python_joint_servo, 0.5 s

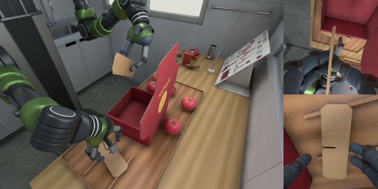R joints 8 15 77 45 -86 96, 580 -198 72, 3 9 -100, -25 -96 -9, 63, tips 0 -40 146, 12 39 147, -12 39 146. L joints -11 11 113 18 -79 -146, 550 12 279, -4 -60 -80, 99 6 -10, 0, tips 0 8 145, 12 -7 146, -12 -6 146. Torso joints 706. Base. Camera 787 -343 528, -35 66 -67, 88 47 1
right.servo_j([0.136, 0.262, 1.342, 0.784, -1.500, 1.668])
right.gripper.move(0.063)
right.move_thumb(0.000, -0.040, 0.146)
right.move_index(0.012, 0.039, 0.147)
right.move_middle(-0.012, 0.039, 0.146)
left.servo_j([-0.191, 0.188, 1.969, 0.307, -1.377, -2.555])
left.gripper.move(0.000)
left.move_thumb(0.000, 0.008, 0.145)
left.move_index(0.012, -0.007, 0.146)
left.move_middle(-0.012, -0.006, 0.146)
torso.move(0.706)
base.move(0.000, 0.000, 0.000)

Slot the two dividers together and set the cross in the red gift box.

right.servo_j([0.110, 0.290, 1.291, 0.684, -1.421, 1.763])
right.move_thumb(0.000, -0.041, 0.146)
right.move_middle(-0.012, 0.040, 0.146)
left.move_thumb(0.000, -0.009, 0.136)
left.move_index(0.012, 0.008, 0.140)
left.move_middle(-0.012, 0.009, 0.139)
